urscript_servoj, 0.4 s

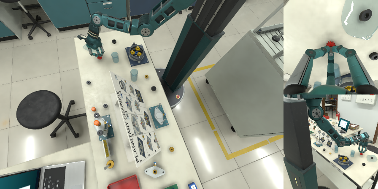R joints 36 32 68 30 -73 130, 533 -259 44, 0 0 -100, -97 -22 0, 7, tips 0 -12 154, 11 6 153, -10 6 154. Torso joints 722. Base. Camera 615 379 787, -24 -29 -93, -85 52 6
servoj([0.6225, 0.5498, 1.1946, 0.5306, -1.2780, 2.2608])
rq_move(243)
set_thumb([0.000, -0.012, 0.154])
set_index([0.011, 0.006, 0.153])
set_middle([-0.010, 0.006, 0.154])
set_torso([0.722])
set_base([0.000, 0.000, 0.0000])

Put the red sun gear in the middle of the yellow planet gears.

servoj([0.6226, 0.5506, 1.2099, 0.5280, -1.2922, 2.2692])
rq_move(188)
set_thumb([0.000, 0.019, 0.130])
set_index([-0.028, -0.016, 0.116])
set_middle([0.028, -0.016, 0.116])
